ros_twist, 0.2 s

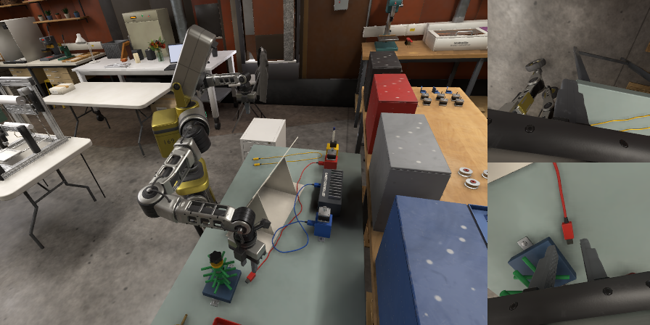R 132 -618 958, -2 -1 -100, 65 -76 0, 33. L 379 330 1062, 0 1 -100, 84 -55 0, 0. Base. Camera 73 -1121 1719, 13 81 -57, 97 -23 -10

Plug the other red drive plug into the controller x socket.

right_twist: {linear: {x: 0.005, y: 0.002, z: -0.025}, angular: {x: 0.00, y: 0.00, z: 0.00}}
right_gripper: {position: 0.033}
left_twist: {linear: {x: 0.000, y: 0.000, z: 0.000}, angular: {x: 0.00, y: 0.00, z: 0.00}}
left_gripper: {position: 0.000}
cmd_vel: {linear: {x: 0.000, y: 0.000}, angular: {z: 0.00}}
